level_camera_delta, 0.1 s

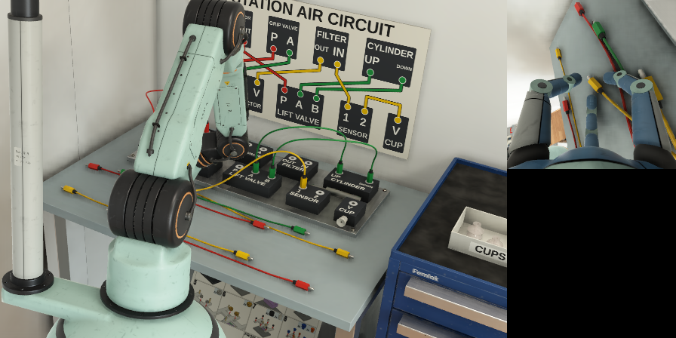R -206 909 1516, -80 59 12, 58 81 -7, 39, tips 0 -25 146, 25 14 147, -24 14 147. Base. Camera 934, 3 49 87, 100 -6 0

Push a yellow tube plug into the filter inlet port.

R508491497500500500490t500504500i496497499m505497499 B500500500
